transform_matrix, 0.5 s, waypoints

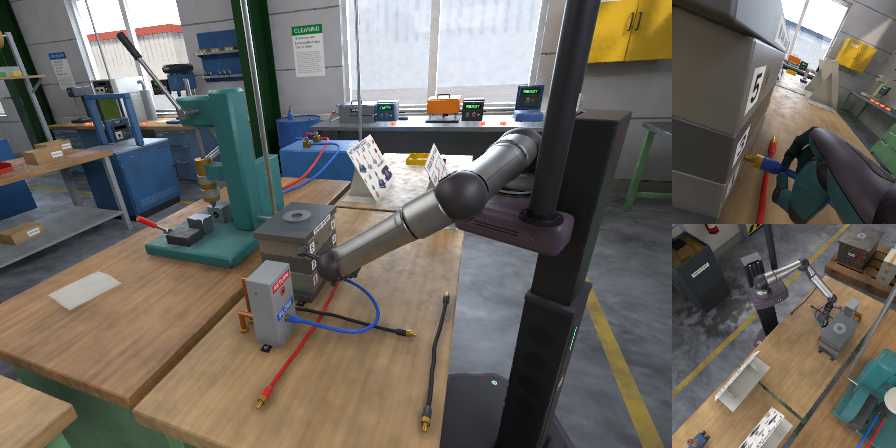R 410 350 48, 37 -13 -92, 27 -93 25, 0, tips 18 34 107, 19 54 108, 7 45 63, -10 43 56, -22 42 51. Base. Camera -277 968 664, 67 -61 -42, -69 -72 -6
matrix: 0.886 0.273 0.375 0.410 0.343 -0.930 -0.134 0.350 0.312 0.247 -0.917 0.048; gripper: 0.000; thumb: 0.018 0.034 0.107; index: 0.019 0.054 0.108; middle: 0.007 0.045 0.063; ring: -0.010 0.043 0.056; little: -0.022 0.042 0.051
base: 0.000 0.000 0.000

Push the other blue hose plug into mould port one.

matrix: 0.886 0.274 0.375 0.404 0.344 -0.930 -0.133 0.349 0.312 0.247 -0.917 0.051; thumb: 0.021 0.055 0.094; index: 0.023 0.035 0.095; ring: -0.010 0.043 0.055
